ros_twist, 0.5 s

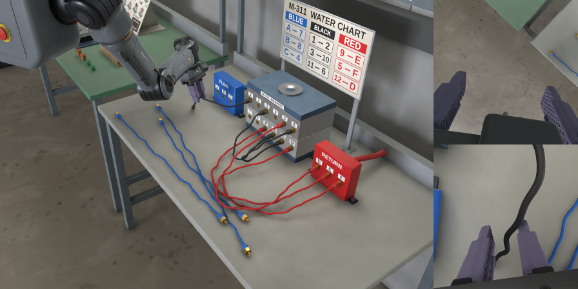R 535 -247 906, -4 -29 -96, -98 17 -1, 30. L 534 396 1439, 0 0 -100, 0 -100 0, 94. Base. Camera -764 -975 1771, 72 36 -59, 44 -90 -1

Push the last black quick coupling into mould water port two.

right_twist: {linear: {x: -0.002, y: 0.004, z: 0.011}, angular: {x: -0.02, y: 0.00, z: 0.12}}
right_gripper: {position: 0.030}
left_twist: {linear: {x: 0.000, y: 0.000, z: 0.000}, angular: {x: 0.00, y: 0.00, z: 0.00}}
left_gripper: {position: 0.094}
cmd_vel: {linear: {x: 0.000, y: 0.000}, angular: {z: 0.000}}
